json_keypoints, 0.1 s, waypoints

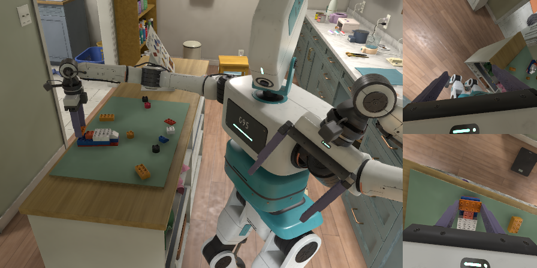R 547 -543 76, 0 0 -100, -36 -93 0, 63. L 250 285 322, 35 -25 -90, 40 -83 39, 128. Base. Camera 637 645 770, -40 -74 -53, -89 45 4
{"right": {"points": [547.1, -543.5, 195.5, 561.7, -504.7, 75.6, 531.6, -581.6, 75.4]}, "left": {"points": [208.2, 315.4, 429.8, 279.8, 223.6, 350.5, 220.4, 346.2, 292.8]}, "base": [0.0, 0.0, 0.000]}

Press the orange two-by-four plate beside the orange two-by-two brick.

{"right": {"points": [546.0, -543.1, 189.0, 558.5, -508.9, 69.1, 532.7, -576.3, 69.0]}, "left": {"points": [208.6, 314.9, 430.2, 278.9, 222.5, 350.2, 221.1, 346.4, 293.4]}, "base": [-1.0, 0.0, 0.000]}
